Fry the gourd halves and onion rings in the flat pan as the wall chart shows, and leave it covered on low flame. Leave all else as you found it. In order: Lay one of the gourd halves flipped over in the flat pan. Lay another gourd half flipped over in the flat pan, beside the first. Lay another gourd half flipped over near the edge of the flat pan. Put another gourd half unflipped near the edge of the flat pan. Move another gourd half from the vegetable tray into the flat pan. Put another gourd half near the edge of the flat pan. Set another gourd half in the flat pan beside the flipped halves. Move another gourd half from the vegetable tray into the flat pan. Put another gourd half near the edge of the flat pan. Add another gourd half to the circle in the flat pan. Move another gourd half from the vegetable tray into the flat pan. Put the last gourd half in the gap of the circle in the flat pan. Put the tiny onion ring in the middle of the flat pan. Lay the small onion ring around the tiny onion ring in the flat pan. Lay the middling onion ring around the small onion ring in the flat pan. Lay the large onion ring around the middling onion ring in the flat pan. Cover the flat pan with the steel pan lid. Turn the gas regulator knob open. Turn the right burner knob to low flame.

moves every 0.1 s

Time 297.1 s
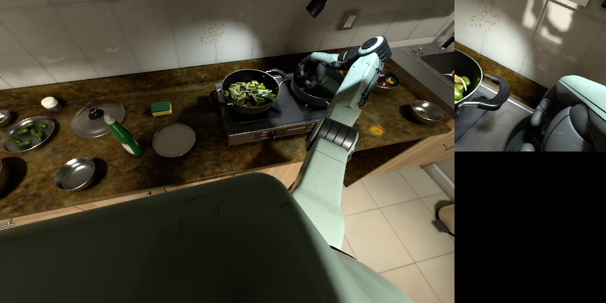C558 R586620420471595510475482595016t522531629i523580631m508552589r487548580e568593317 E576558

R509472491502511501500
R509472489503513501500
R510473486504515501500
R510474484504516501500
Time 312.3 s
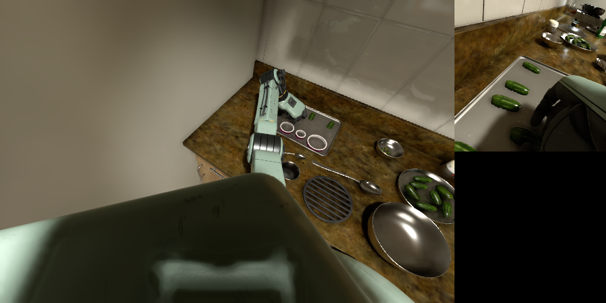C558 R583666409516595526583501444016t523532629i523580631m508552589r487548580e530613323 E576558

R508504494
R508502496
R506500502
R503500507
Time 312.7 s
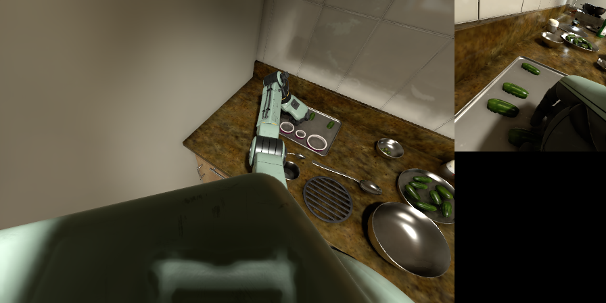C558 R586667408516595526583501444016t523532629i523580631m508552589r487548580e532614323 E576558

R501502506
R500505502
hold
R500504500
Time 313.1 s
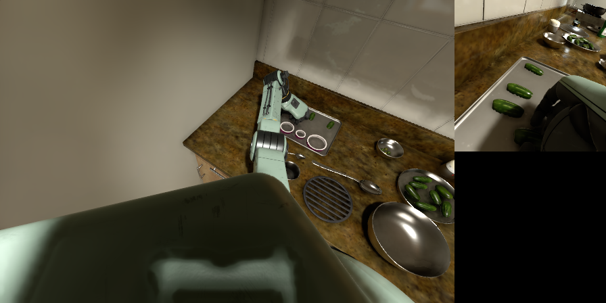C557 R587667410516595526583501444015t523532629i523580630m508552589r487548580e532611325 E576558

Rt499500500
hold
hold
Ri499501501
hold
hold
Ri499502501
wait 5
Rt500504501i500497501
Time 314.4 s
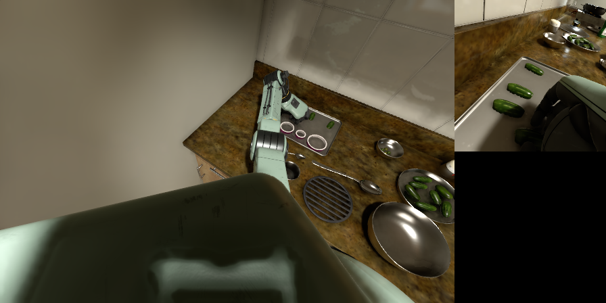C557 R587667410516595526583501444015t522532628i523580630m508552589r487548580e532611325 E576558

Ri500496500
Rt500504500i500495500
Ri501495500
R500504499t499500500i500498500
Rt500500499i500498499r500500499
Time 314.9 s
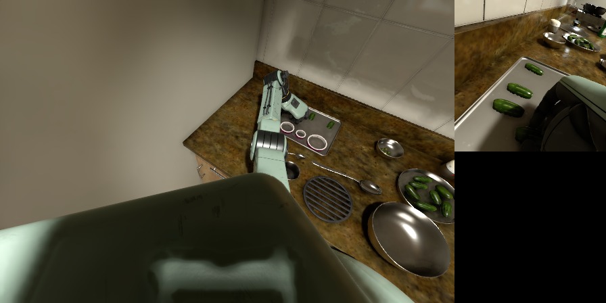C557 R587667410516595526583501444009t523536629i524576630m508552589r487548580e532611325 E576558

Rt500505498i501495498m500500497r500500497
Rt501508496i502492496m500500496r500500496
R499500499t501508497
R499495499t500509497i501490496m500500496r500500497
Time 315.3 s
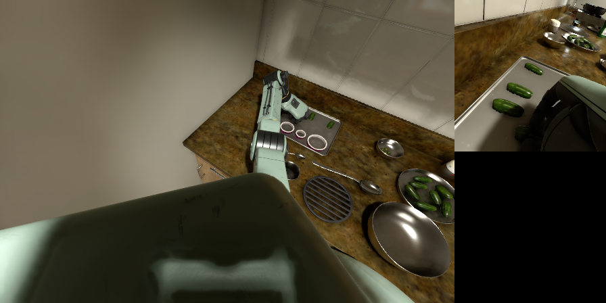C557 R587667409516595526583501444008t523536628i524575630m508552586r487548576e532611324 E576558

R500487500t500507498i500492497m500500496r500500497
R500480500t500504499i500495499m500500496r500500497
R499472498501499499500i500497499m500500496r500501497
R497465495501498498500m500500496r500501497
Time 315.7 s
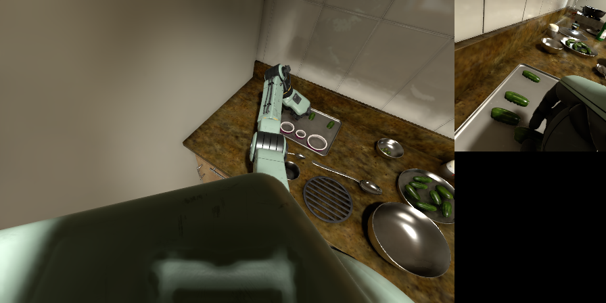C558 R587659409516595527583501444008t522536629i524574630m508552581r487549572e532612323 E576558

R495466491502497498500i501496498m500500496r500501497
R492472488503496497500t501506498i501495498m500501497r500501497
R491476486504496497500t501507497i501494497
R490476484504495496500t501508497i501493497m500502499r500501498
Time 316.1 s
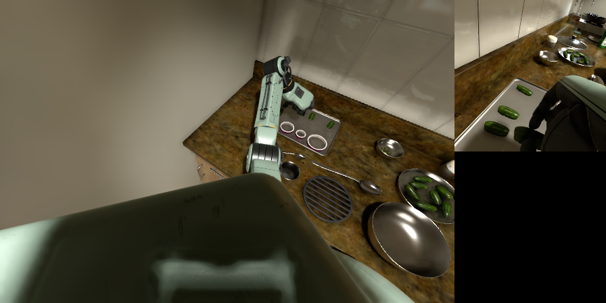C558 R584646405518593532586500449009t523536629i524574630m508553576r487550569e529621318 E576558

R489473481504494496500t501509496i502492496r500502499
R488471479505494495500t501510496i502491496
R487468477506493495500
R487466476506493495500t501511496i501490496
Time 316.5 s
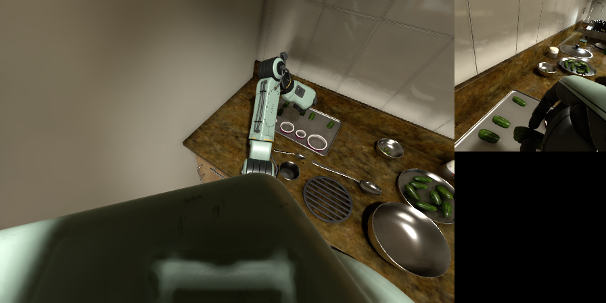C558 R578632396521589541591498458009t523536629i524574630m508554576r487552568e526631310 E576558

R487464474506493495500
R486463472507492494500
R485462472507491494500
R485461472507492494500
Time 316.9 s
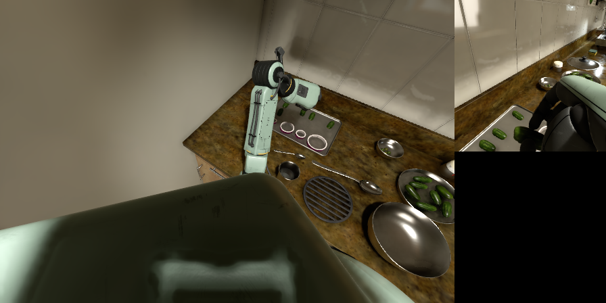C558 R572616384522582553595494469009t523537629i524574631m508554576r487552568e522638304 E576558

R487463473506493495500
R489468476505493496500
R492477483504495497500
R496489492502498498500
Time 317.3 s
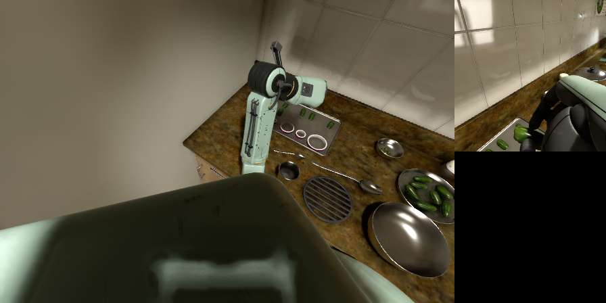C557 R567602374522575562597490478009t523537629i524574631m508554576r487552568e521640302 E576558

Rt501509496i502491496
R500500501500500500500t500508496i501492496
Rt500505498i501495498m500500499r500500499
B500500499
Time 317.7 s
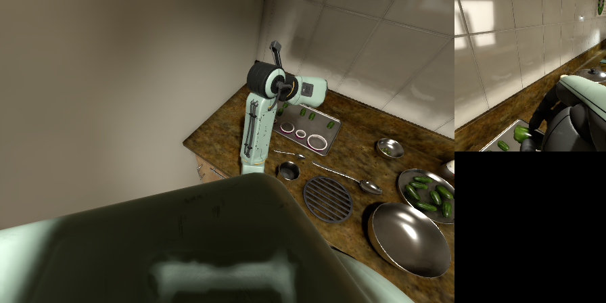C558 R567601374522575562597490478009t523536629i524574631m508554576r487552567e520640301 E576558

B499500494
B497500487
B496500479
R500499499 B495500472
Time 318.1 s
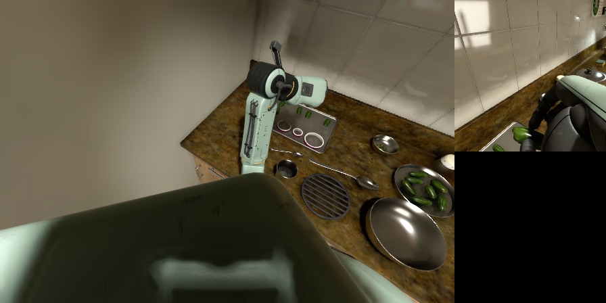C558 R567601374522575562597490478009t523536629i524574631m508554575r487552567e520640302 E576558

R501500499 B494500465
B492500458
R501500499 B491500453
B490500448
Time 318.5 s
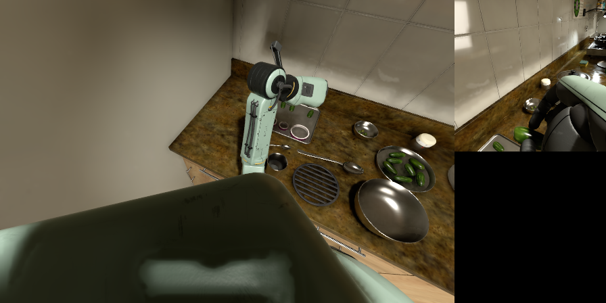C558 R567601374522575562597490478009t523536629i524574631m508554575r487552567e520640301 E576558

B490501444
B489501440
B488501438
B488501435
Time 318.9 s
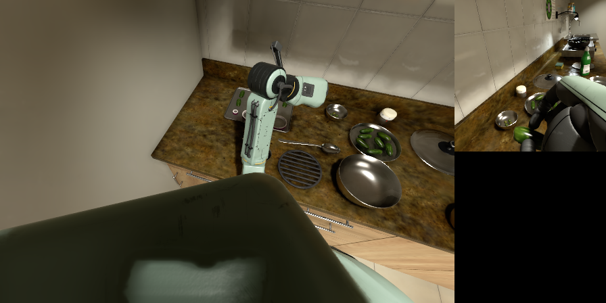C558 R567601374522575562597490478009t523536629i524574631m508554575r487552567e520640301 E576558

B488501433
B488501433
B487501433
B487501434
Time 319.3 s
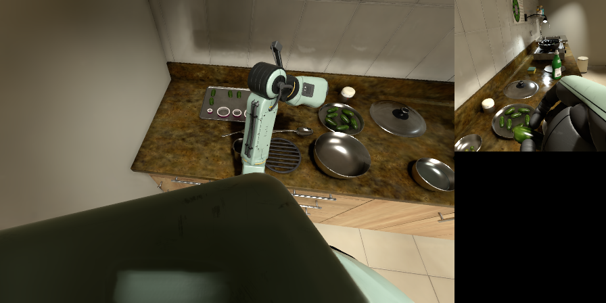C558 R567601374522575562597490478009t523536629i524574631m508554575r487552567e520640301 E576558

B488501437
B489501439
B489501442
B490501446
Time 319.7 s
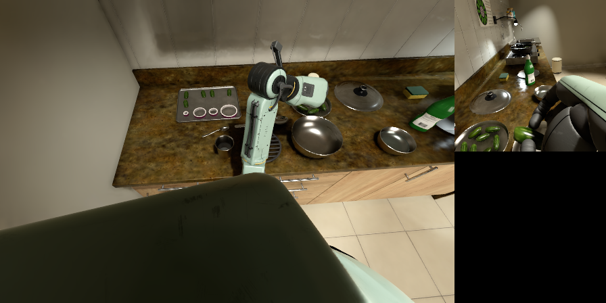C558 R567601374522575563597490478009t523536629i524574631m508554575r487552567e520640301 E576558

B491501452
B492501457
B493501462
B494501468
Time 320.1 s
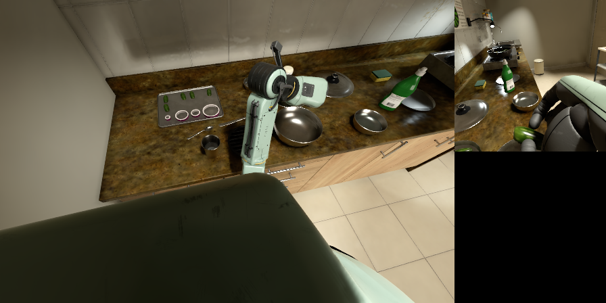C558 R567601374522575563597490478009t523536629i524574631m508554575r487552567e521640302 E576558

B496500475
R499500500 B497500483
R499500501 B498500490
R499500501
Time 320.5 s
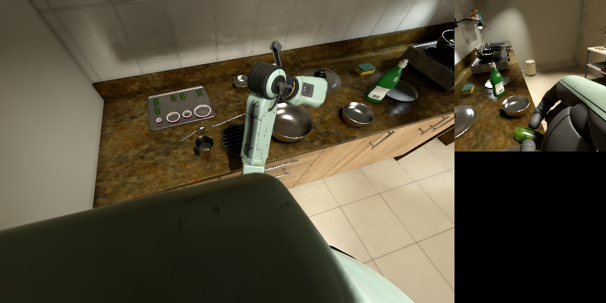C558 R567601374522575563597490478009t523536629i524574631m508554575r487552567e520640302 E576558

hold
hold
hold
B501500500
B503500500
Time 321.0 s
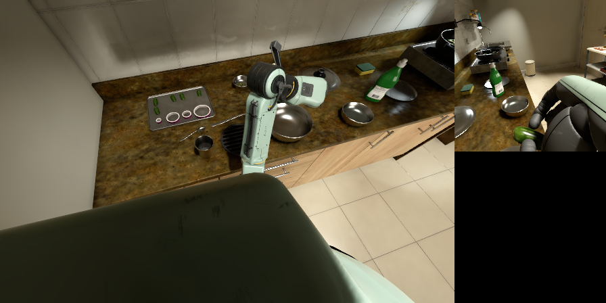C558 R567601374522575563597490478009t523536629i524574631m508554575r487552567e520640302 E576558

B506500500
B509500500
B512500500
B515500500
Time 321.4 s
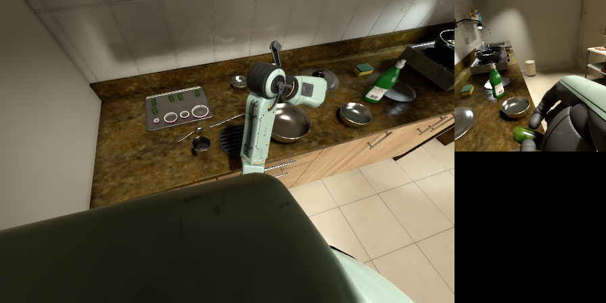C558 R567601374522575562597490478009t523536629i524574631m508554575r487552567e520640302 E576558

B518500500
B520500500
B523500500
B526500501
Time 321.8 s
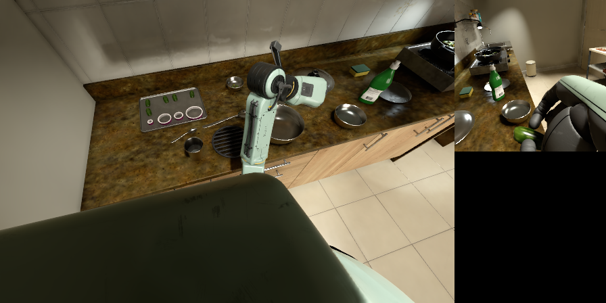C558 R567601374522575562597490478009t523536629i524574631m508554575r487552567e522640302 E576558

B528500501
Rt501505498m500500501 B531500501
B534500501
B536500501
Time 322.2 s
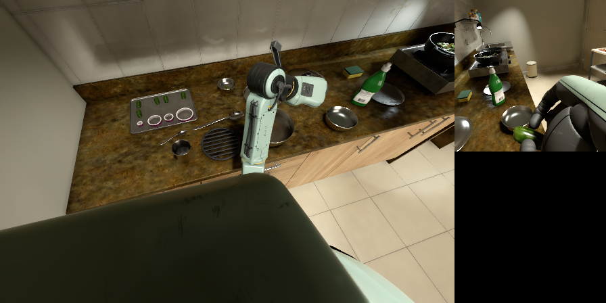C557 R567601374522575562597490478009t523536629i524574631m508554576r487552567e521640302 E576558

B539500501
B541500502
B543500502
B545500502
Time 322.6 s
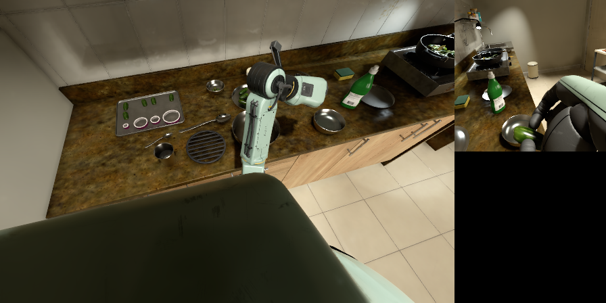C558 R567601374522575562597490478009t523536629i524574631m508554576r487552567e520640302 E576558

B548500503
B550500503
B552500503
B553500503
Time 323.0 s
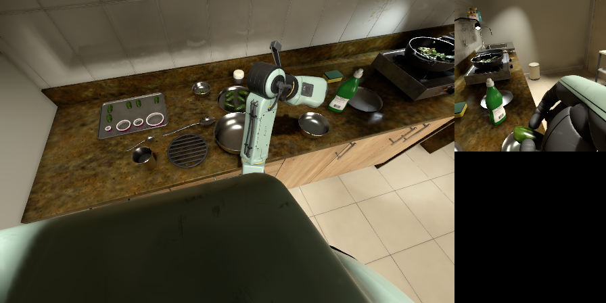C558 R567601374522575562597490478009t523536629i524574631m508554576r487552567e520640302 E576558

B555500503
B557500503
B558500503
B560500503
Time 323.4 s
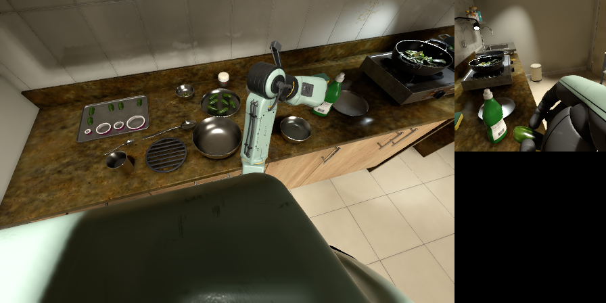C558 R567601374522575562597490478009t523536629i524574631m508554576r487552567e520640302 E576558

B561500503
B562500503
B563500503
B565500503
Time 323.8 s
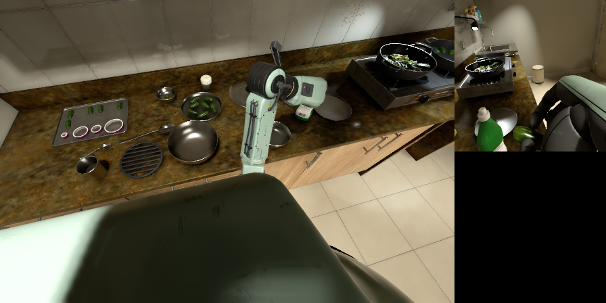C558 R567601374522575562597490478009t523536629i524574631m508554576r487552567e521640302 E576558

B565500504
B566500504
B567500504
B567500503
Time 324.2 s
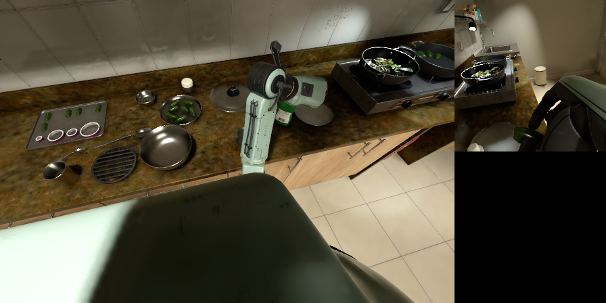C558 R567601374522575562597490478009t523536629i524574631m508554576r487552567e520640302 E576558

B568500503
B568500504
B569501504
B569501504
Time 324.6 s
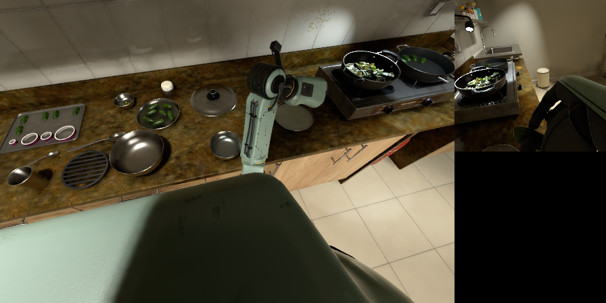C557 R567601374522575562597490478009t523536629i524574631m508554576r487552567e520640302 E576558

B568500502
B567500501
B568500503
B567500504
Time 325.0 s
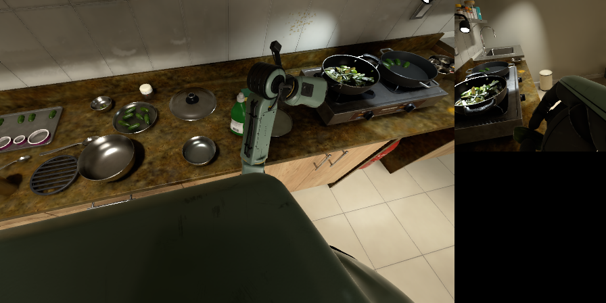C557 R567601374522575562597490478009t523536629i524574631m508554576r487552567e520640302 E576558

B567500503
B566500503
B565500504
B564500504
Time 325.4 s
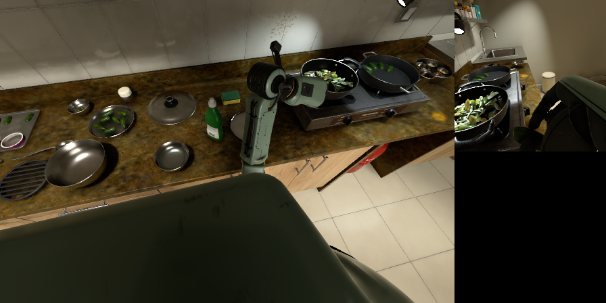C558 R567601374522575562597490478009t523536629i524574631m508554576r487552567e520640302 E576558

B563500503
B562500503
B561500503
B560501503
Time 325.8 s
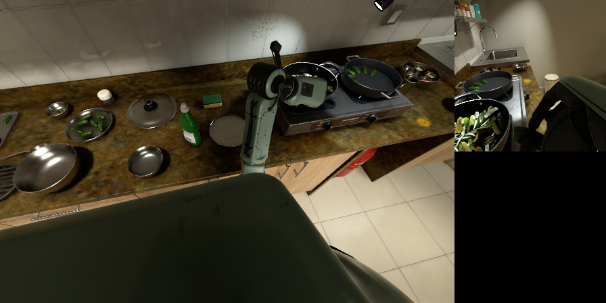C558 R567601374522575562597490478009t523536629i524574631m508554576r487552567e520640302 E576558

B558501503
B556500502
B554500501
B553500502
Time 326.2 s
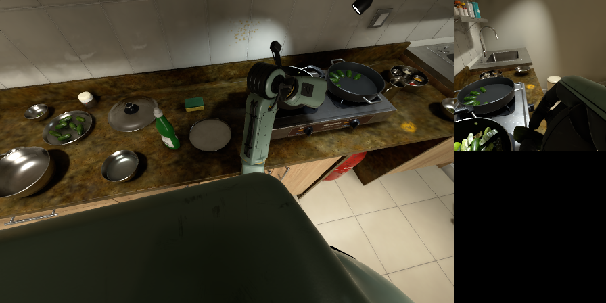C558 R567601374522575562597490478009t523536629i524574631m508554576r487552567e520640302 E576558

B551500502
B549500502
B547500503
B545500503
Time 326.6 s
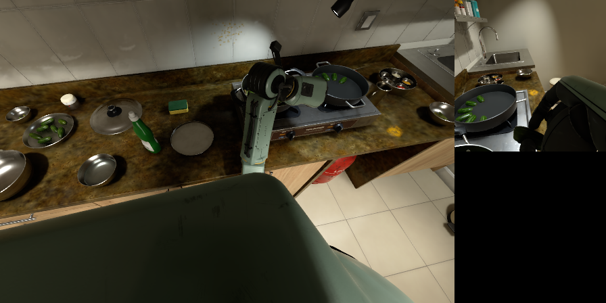C558 R567601374522575562597490478009t523536629i524574631m508554576r487552567e520640302 E576558

B542500502
B540500502
B538500502
B535500502
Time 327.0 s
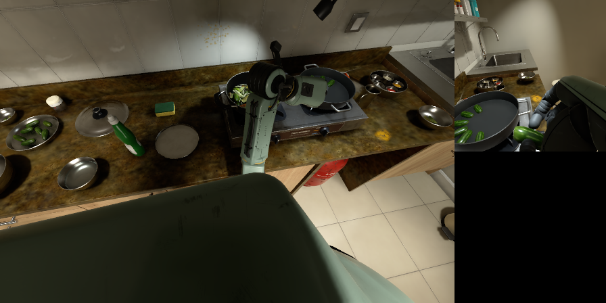C558 R567601374522575562597490478009t523536629i524574631m508554576r487552567e520640302 E576558

B533500502
B530500502
B527500501
B525500501
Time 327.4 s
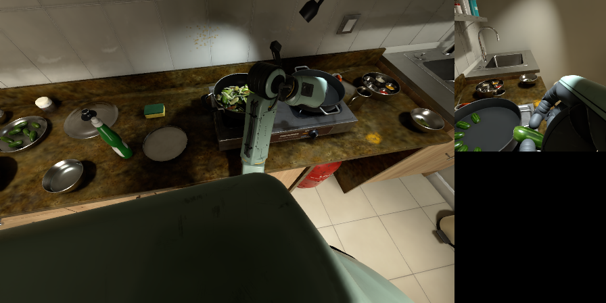C558 R567601374522575562597490478009t523536629i524574631m508554576r487552567e520640302 E576558

B522500501
B519500501
B517500501
B514500500
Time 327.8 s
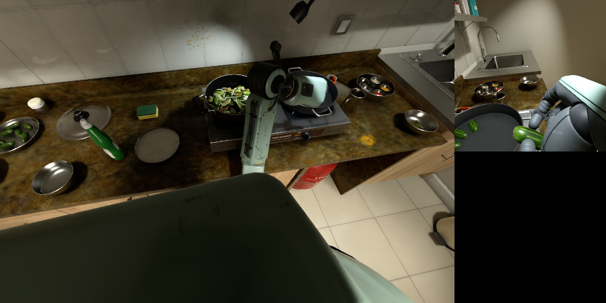C558 R567601374522575562597490478009t523536629i524574631m508554576r487552567e520640302 E576558

B511500500
B508500500
B505500500
hold
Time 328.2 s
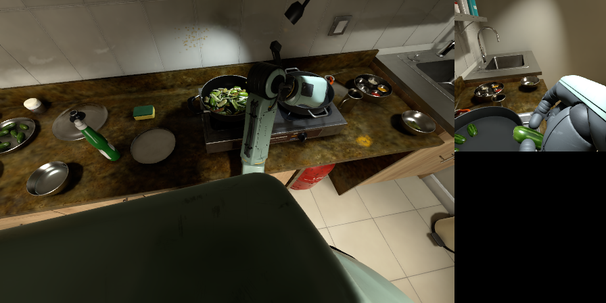C558 R567601374522575562597490478009t523536629i524574631m508554576r487552567e520640302 E576558

hold
R508502508497490496500
R517504518494481493500
R521506521494477492500t501506497r500500501
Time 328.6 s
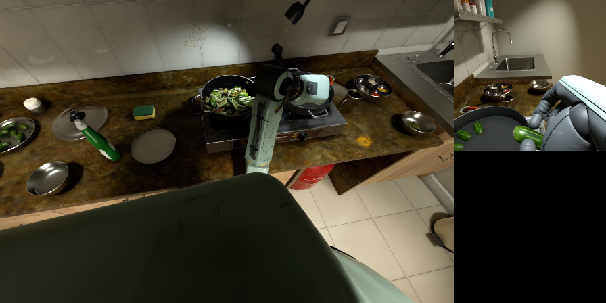C557 R570602377519576562598485488009t523536629i524574631m508554576r487552567e525641300 E576558

R521506521494476492500t501507497i500494497
R520505520494477491500i501493496
R519504520495477491500t501509496i501492496
R519505520495476492500t501510496i502491496
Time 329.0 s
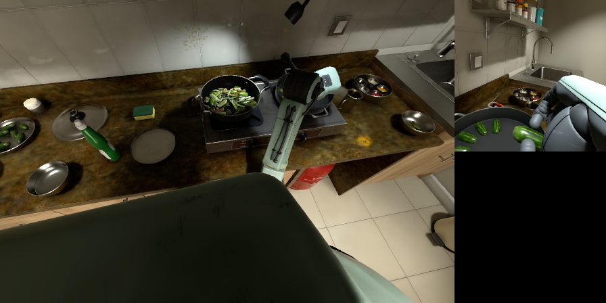C558 R578605387506582558592473529009t524536629i524574631m508554576r487552568e534641298 E576558

R520506520495476492500t501511495i502490495
R520506520496477491500
R519506520496477491500t501512495
R518506519496476491500
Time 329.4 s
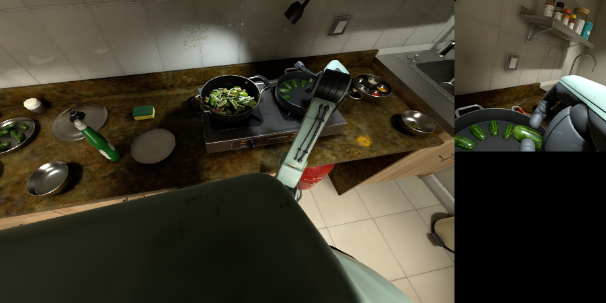C558 R586608396498586551572466561009t524536629i524574631m508554576r487552568e545637297 E576558

R519507519496476491500
R519507519496477491500
R518507518496477491500
R518507518497476491500
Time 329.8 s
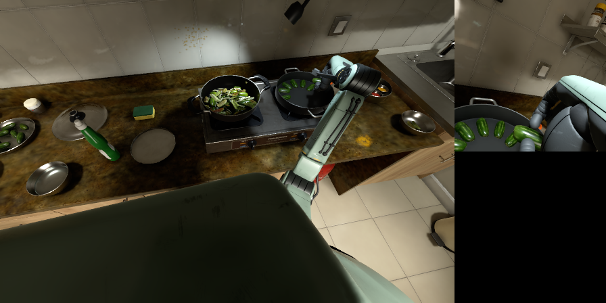C558 R594611404493590542541464584008t524537630i524574631m508554576r487552568e555630300 E576558

R518508518497476491500
R518508517497477491500
R517508516497478491500
R515509515498479492500
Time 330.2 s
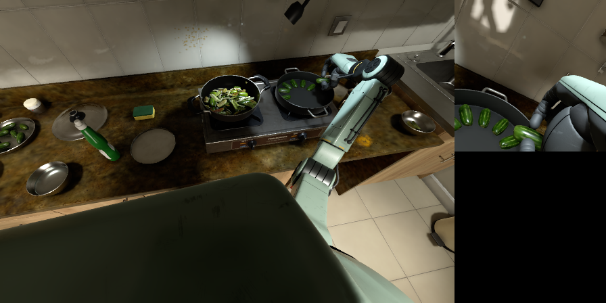C558 R601615411492594534504466594008t524537630i524574631m508554576r487552568e565618304 E576558

R513510513498480492500
R511516510499485494500
R506526506500492497500
R502532502
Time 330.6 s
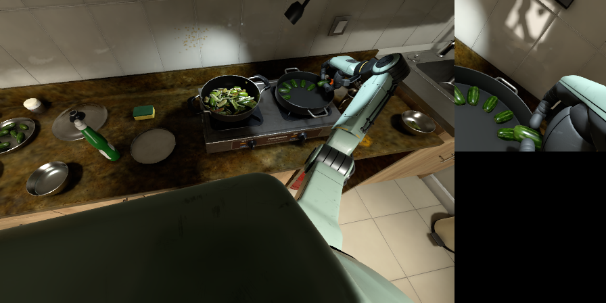C558 R606623415492595531481468593008t524537630i524574631m508554576r487552568e571608308 E576558

R500528500
R500519500t499508496i501492497
R500513499t499505497i500495498m500500499r500500499
R500509499i501495498
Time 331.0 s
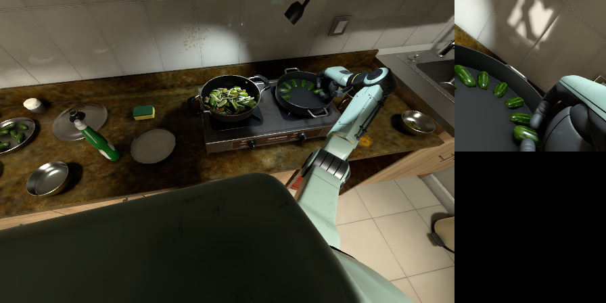C558 R606633415492595531481468593009t524537629i524574631m508554576r487552567e570612306 E576558

hold
Rt500506497i501494497
Rt500507497i501493497m500500501r500500501
Rt500506498i501495498
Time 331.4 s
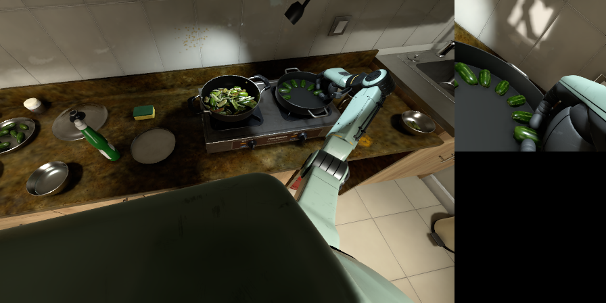C558 R606634415493595531481469593009t523536629i524574631m508554575r487552567e569612306 E576558

Rt500503499i500497499m500499500r499500500
Rt500501500i500499500m500500499r500500499
Rt500496501i499504501
Rt500496501
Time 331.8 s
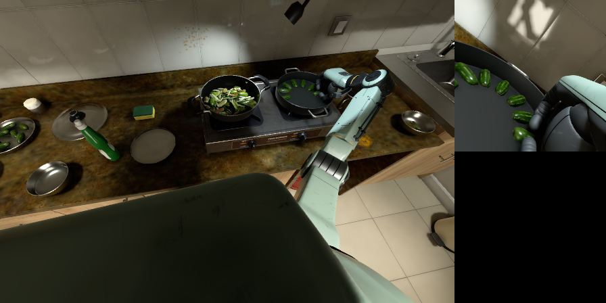C558 R606634415493595531481468593006t523538629i524573631m508554575r486552567e569612306 E576558

Rt500496500i500503500
Rt500497500i500502500
Rt500493502i500505500
Rt499493501i499505500m500499506r500498505
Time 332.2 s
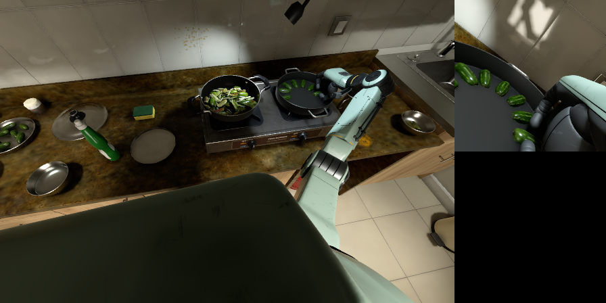C558 R606634415493595531481468593013t523533629i524577631m508554575r487552567e569612306 E576558

Rt499495500m500499507r500499507
Rt499497499m500500507r500500508
R500497500t499499499m500500507r500499507
R500490500t499500499m500500507r500498505
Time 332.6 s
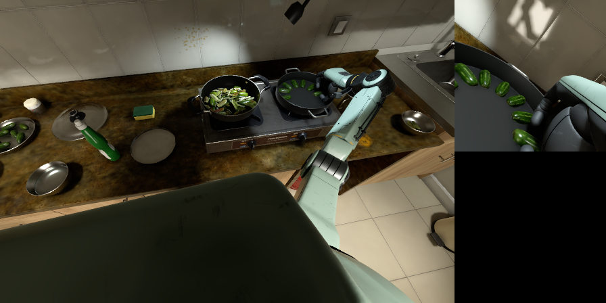C558 R606633415493595531481468593020t522528629i523581631m508553583r487551575e569612306 E576558

R500480500t499502499m500499506r500498504
R500471500t500503500
R502466497500503501500t500503500
R507465491498509503500
